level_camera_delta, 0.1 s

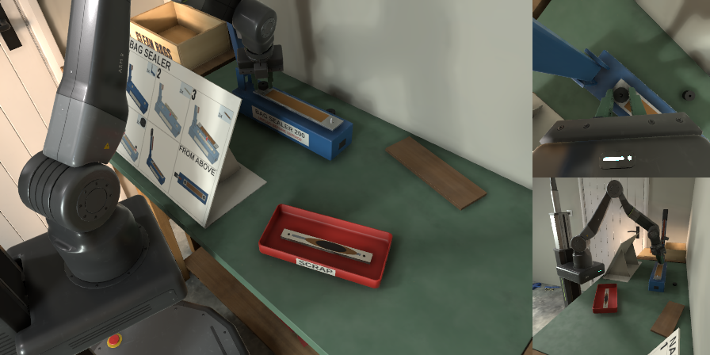R -56 632 985, -1 94 34, 100 0 3, 27. Base. Camera 736, -5 71 70, 100 7 0

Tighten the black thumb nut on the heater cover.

R499500501500540500493 B500500500
